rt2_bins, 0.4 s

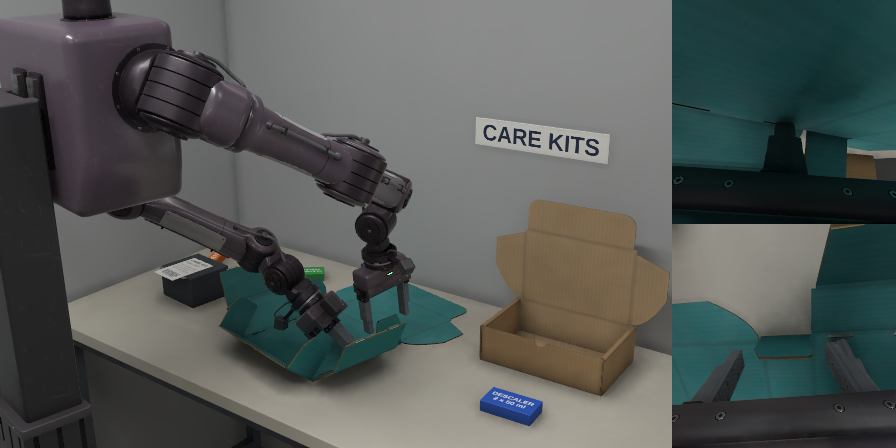R 562 -98 75, 11 -1 -99, -99 3 -11, 84. L 496 -76 18, 30 -68 -66, 92 40 1, 0. Base. Camera -514 -1255 832, 60 73 -33, 77 -64 -3

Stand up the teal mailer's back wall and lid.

0 118 128 114 127 130 128 60 128 128 128 128 128 128 254 128 128 128
